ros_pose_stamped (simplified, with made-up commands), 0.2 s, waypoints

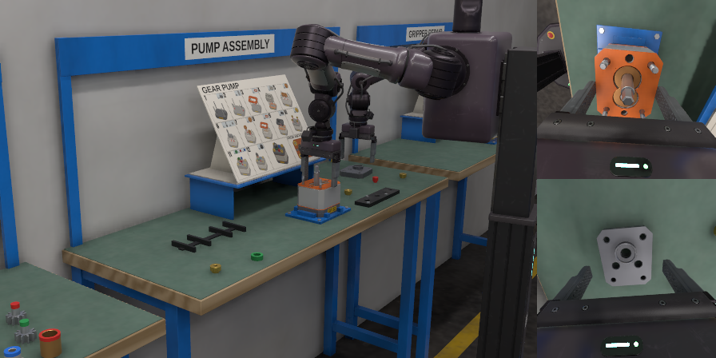R 487 -422 913, 0 0 -100, -100 6 0, 108. L 427 76 953, 1 1 -100, 98 -18 1, 91. Base. Camera -281 1793 1444, 44 -86 -26, -89 -46 1
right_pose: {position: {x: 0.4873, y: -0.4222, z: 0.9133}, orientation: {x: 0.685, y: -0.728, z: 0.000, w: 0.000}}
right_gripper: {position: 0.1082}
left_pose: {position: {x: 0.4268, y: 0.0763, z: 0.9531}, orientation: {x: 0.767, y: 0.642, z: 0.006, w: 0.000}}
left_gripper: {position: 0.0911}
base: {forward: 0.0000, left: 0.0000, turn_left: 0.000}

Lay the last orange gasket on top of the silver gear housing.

right_pose: {position: {x: 0.4873, y: -0.4222, z: 0.8783}, orientation: {x: 0.682, y: -0.731, z: 0.000, w: 0.000}}
left_pose: {position: {x: 0.4270, y: 0.0761, z: 0.9528}, orientation: {x: 0.771, y: 0.637, z: 0.001, w: 0.001}}
left_gripper: {position: 0.0981}
base: {forward: 0.0000, left: 0.0004, turn_left: 0.000}
